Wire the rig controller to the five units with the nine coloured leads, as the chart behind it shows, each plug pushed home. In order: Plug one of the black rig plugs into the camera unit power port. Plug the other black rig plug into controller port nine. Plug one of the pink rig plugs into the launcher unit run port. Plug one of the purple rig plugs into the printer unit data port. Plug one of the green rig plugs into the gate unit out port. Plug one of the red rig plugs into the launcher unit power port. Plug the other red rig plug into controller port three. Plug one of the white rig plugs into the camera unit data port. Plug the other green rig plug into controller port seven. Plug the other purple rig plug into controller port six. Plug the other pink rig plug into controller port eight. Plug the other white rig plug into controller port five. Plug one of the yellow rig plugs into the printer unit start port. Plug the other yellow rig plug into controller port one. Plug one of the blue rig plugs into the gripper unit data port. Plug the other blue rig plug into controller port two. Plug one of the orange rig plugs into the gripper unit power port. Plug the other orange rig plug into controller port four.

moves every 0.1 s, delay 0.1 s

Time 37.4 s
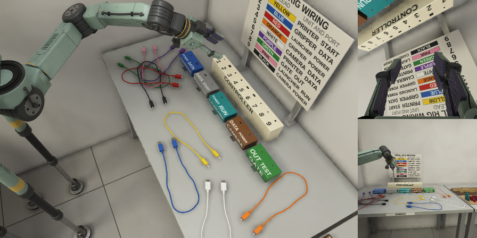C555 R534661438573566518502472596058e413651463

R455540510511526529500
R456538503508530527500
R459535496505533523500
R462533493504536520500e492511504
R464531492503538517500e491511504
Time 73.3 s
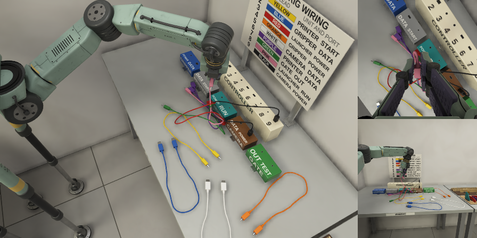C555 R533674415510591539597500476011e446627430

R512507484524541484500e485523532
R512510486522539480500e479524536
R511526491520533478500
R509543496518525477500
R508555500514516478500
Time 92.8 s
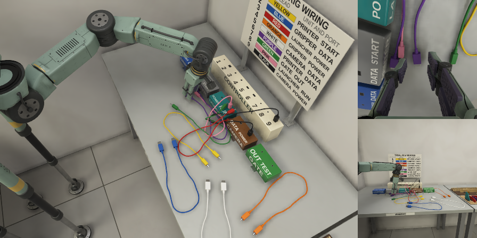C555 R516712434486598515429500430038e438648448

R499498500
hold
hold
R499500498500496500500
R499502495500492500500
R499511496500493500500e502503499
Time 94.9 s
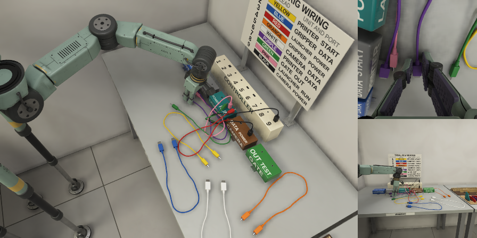C555 R515721432484598513434499425017e438652448

hold
R500496501
R500485501
R500473501
R500468500e499482497
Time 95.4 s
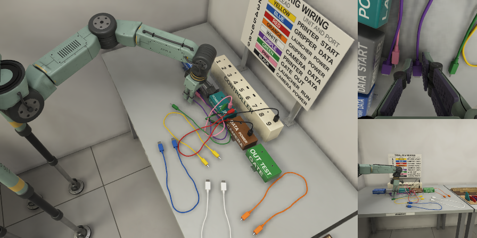C555 R515717432484598514435500424017e438651448

R500476500
R500487500
R500497500
hold
hold
R500498500499511499500
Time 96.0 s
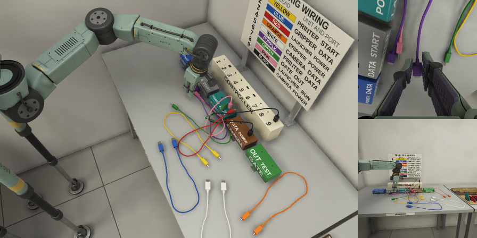C555 R515709432484598514435500424017e438645448

R499496501498523499500
R498493502496536498500e485496511
R497491503495546498500e480496514
R497490504494550498500e479499515
R497490504494552499500e481503514
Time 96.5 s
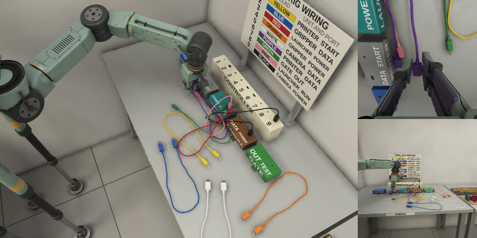C555 R515706433494599514408500462017e432644451

R498491504494551500500e485504511
R498491505494552502500e489505508
R498490506494552503500e495506505
R499490507495552504500e497507503
R500490506496552504500e501505500
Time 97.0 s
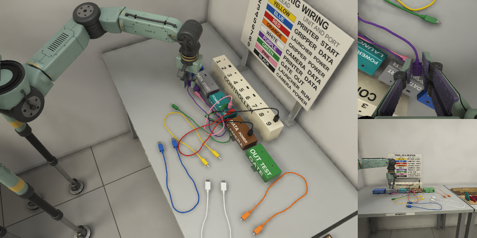C555 R513701435502600505413500550017e425646457

R500491506496552505500e507502496
R501490506498552506500e510499493
R501491506499551506500e511499492
R502490505500552506500e513495490
R502491506501552506500e512494490
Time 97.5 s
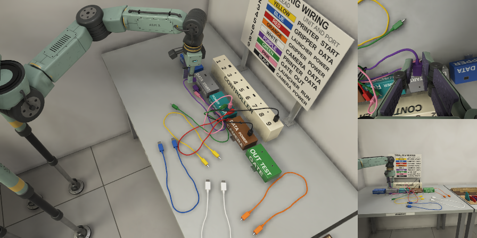C555 R514696439495600499487500599017e429647455

R503490505502552506500e509486489
R502491505503551505500e506482491
R502490504504551504500e502484494
R502491504505551504500e499489497
R503491504508552505500e498490498
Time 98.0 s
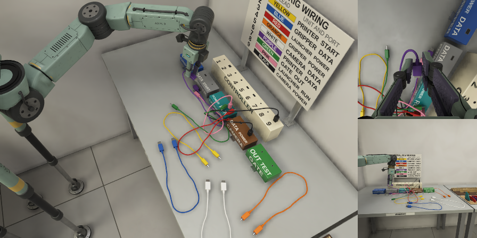C555 R515691441489599511571500571017e433641450

R503492504511550504500e494489501
R503493505517549503500e488487504
R502496506521546501500e482491509
R501497507526545497500
R500499508528542492500
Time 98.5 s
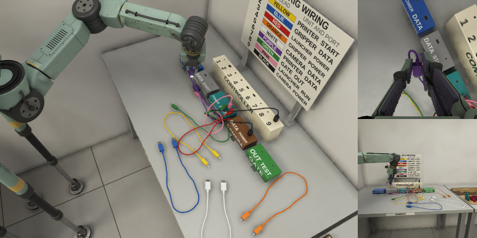C555 R516688444505592539599499490017e429636451

R499501509528539486500e454500525
R499502510527538482500
R499505512525537478500
R499507512521535476500
R502522511517528477500
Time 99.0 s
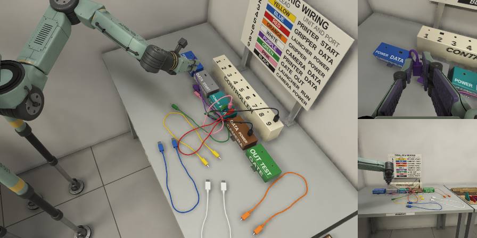C555 R516688449560557556569500427017e405636463

R508538511513519479500
R518541512508510484500
R527532514504504490500
R528517515
R523507513
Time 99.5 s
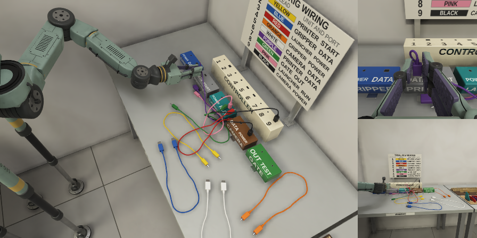C555 R522702454588523542543500410017e393661470

R514502509
R506501504500500500500
hold
R500500501
hold
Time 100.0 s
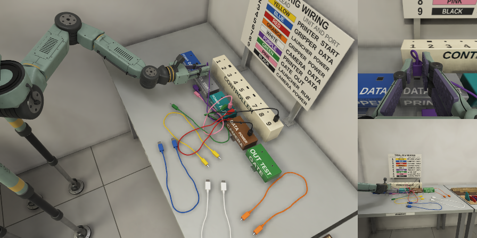C555 R529704458588522542543501410017e397664469

hold
R500503501
R500507501500500499500
R501509500
R500509500
R501510501
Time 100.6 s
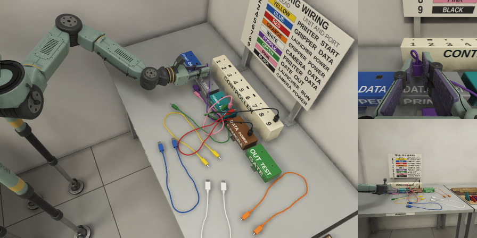C555 R529706458588521542543500410017e397666469

R501513501
R501515501
R501517501
R501513501
R501512501
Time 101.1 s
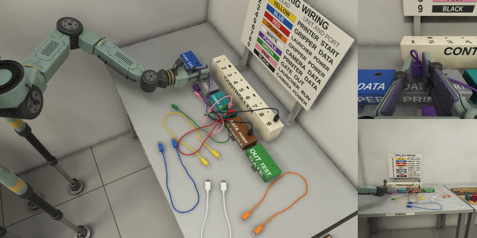C555 R529708458589519542543500410017e397669469

R501507501
R501501501
R501500501
hold
hold
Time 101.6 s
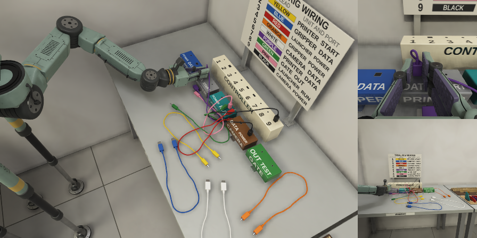C555 R529708458588521542543500410017e397667469

R501501501500500500513
R501502501
hold
R498500499
R492498496500500501500
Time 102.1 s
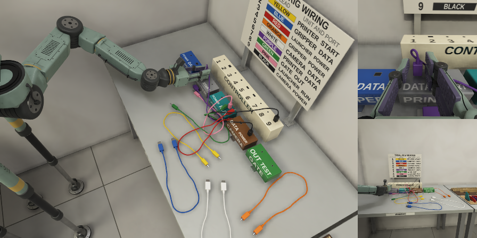C555 R529708458588521542543500410030e397668469

R485495493499500503500
R482485492495500510500
R483474492491500519500
R483468492489499524526e499413487
R486469492488497525500e503427483
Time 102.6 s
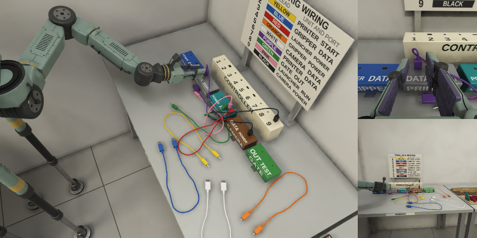C555 R522703455584536540543500410030e394653469

R491471492487494525500e509454485
R495471492486492524500e516479490
R496470492484488526500e528499493
R498467493479481529500e547505488
R499466490474473530500e562507481
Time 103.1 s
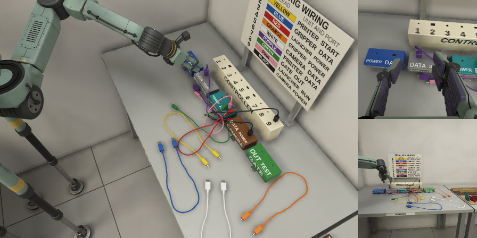C555 R517687452556575536554500416056e399633463

R498468488472466527500e563501474
R495475488474461521500e551496473
R493485489481455512500e531495480
R493493489488451505500e517495488
R492498489492449502500e506497495
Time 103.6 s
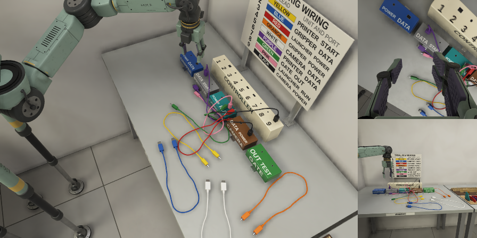C555 R515674447506599512593499462056e424633453

R491500489493448500500e500496499
R490501488494448499500e493497503
R490500488495449498500e490497505
R491500487495449497500e487495506
R491502487495449496500e485492506
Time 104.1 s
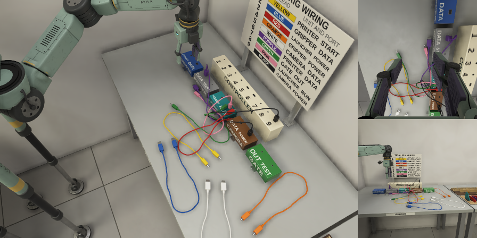C555 R511673441500600502586499550056e423631453

R491505486496449496500e483494507
R491508486497448496500e486504509
R493511486498448496500
R493514486499448497500e493508507
R494514486500449497500e496504504
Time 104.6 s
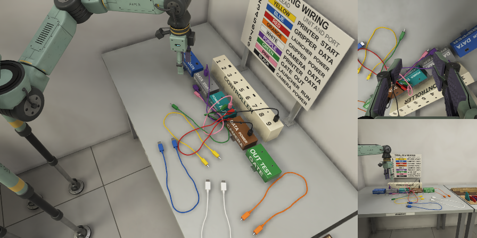C555 R506677434508600500513499599056e415630457

R494515486500448497500e500507503
R495515487501448497500e504505500
R496514486502449498500e507499496
R496515486502448498500e512500494
R497514486502448498500e515504494
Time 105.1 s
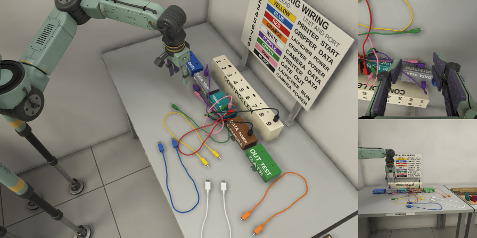C555 R504684427509599510430499571056e416632457

R497515488503447498500
R498515488503448499500
R498516489503448500500e519496487
R498522490503449501500e518499488
R499535493502452501500e518508491
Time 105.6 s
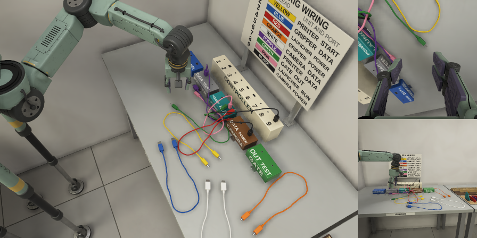C555 R502692420498598518401500488056e424632453

R500542496501461500500e515516496
R501539499501472500500e510517500
R500528500501484500500e506513501
R500514499500493500500
hold
